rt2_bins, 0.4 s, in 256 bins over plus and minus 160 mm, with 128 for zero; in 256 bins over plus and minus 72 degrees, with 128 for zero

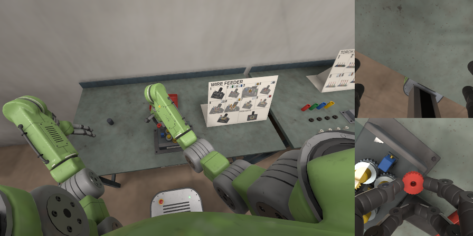R 513 26 129, 0 0 -100, 77 63 0, 19, tips 18 -18 146, 18 17 146, -18 5 145, -18 -4 145. L 419 424 218, 0 0 -100, 49 -87 0, 126, tips 18 74 147, 18 -74 147, -18 -74 147, -18 74 147. Base. Head -8 58. Camera 104 -7 830, 52 -8 -85, -14 -99 0

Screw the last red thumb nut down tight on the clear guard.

0 122 125 128 128 128 75 247 128 128 128 128 128 128 128 128 128 128 128 128 128 128 128 128 128 128 0 128 128 128 128 128 128 128 128 128 128 128 128 128 128 128 128 128
